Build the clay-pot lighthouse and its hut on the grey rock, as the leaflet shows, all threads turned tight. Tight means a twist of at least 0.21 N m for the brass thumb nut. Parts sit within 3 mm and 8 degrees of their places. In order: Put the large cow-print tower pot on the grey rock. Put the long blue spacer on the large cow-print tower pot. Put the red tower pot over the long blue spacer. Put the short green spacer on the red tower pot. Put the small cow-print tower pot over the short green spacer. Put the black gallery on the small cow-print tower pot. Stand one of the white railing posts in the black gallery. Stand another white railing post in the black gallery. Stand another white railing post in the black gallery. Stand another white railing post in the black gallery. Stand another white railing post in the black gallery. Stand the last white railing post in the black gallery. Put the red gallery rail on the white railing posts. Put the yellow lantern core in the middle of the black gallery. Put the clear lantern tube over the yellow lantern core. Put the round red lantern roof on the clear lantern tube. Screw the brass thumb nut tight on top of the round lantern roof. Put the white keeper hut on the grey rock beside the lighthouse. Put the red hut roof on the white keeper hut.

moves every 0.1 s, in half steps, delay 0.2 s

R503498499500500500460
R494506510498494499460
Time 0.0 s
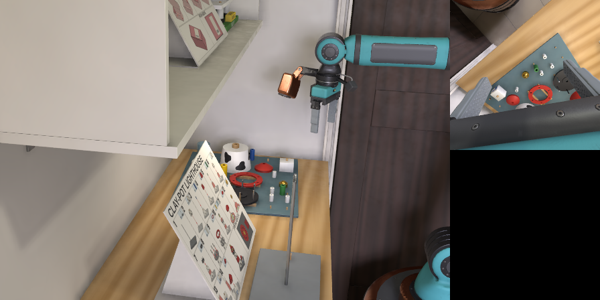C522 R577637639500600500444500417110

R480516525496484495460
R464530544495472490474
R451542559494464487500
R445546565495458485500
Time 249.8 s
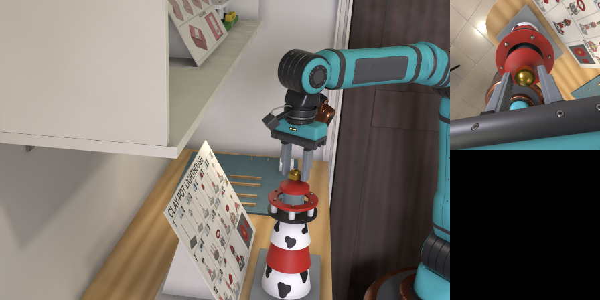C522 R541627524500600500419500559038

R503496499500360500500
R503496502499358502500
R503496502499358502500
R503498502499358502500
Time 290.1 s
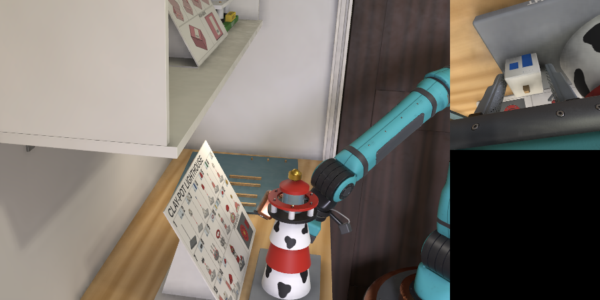C522 R546694552463593507481500402059

R499402513498514496500
R491396530498528492500
R482402550497538489500
R474420571497544489500
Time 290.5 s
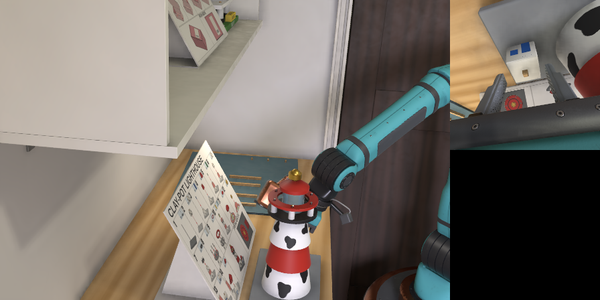C522 R546685552464593507479500402059

R469438586496548488500
R468454593495548490500
R466466596495548490500
R467476597495548490500
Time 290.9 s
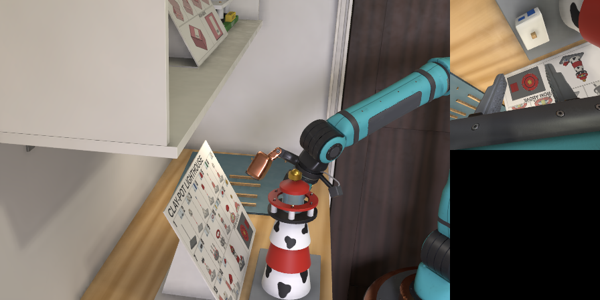C522 R542671562472595513458500409059

R466482596495548490500
R467486594492550490521
R466488592492550490500
R469490591491548492500
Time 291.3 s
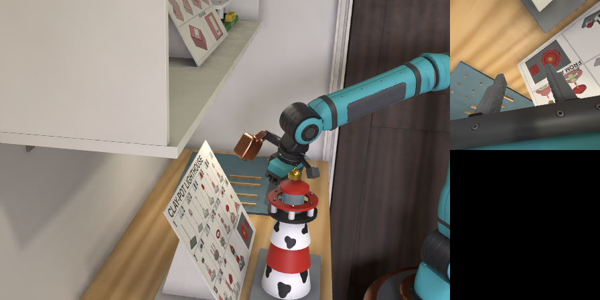C522 R536667577482597515435500424059

R467492590491548492500
R468492588490548494500
R468494588490548494500
R469494586489548496500
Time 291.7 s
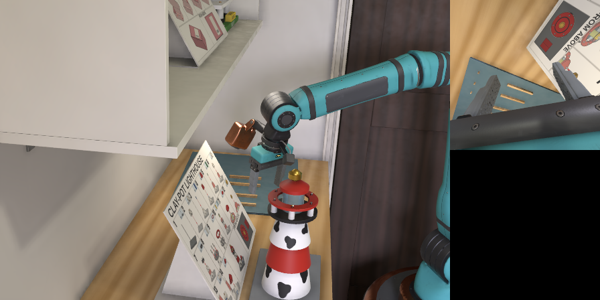C522 R531666591490599513417500444080

R469494586489548496500
R470496585489548496500
R468498584488548497500
R468498584489548498500
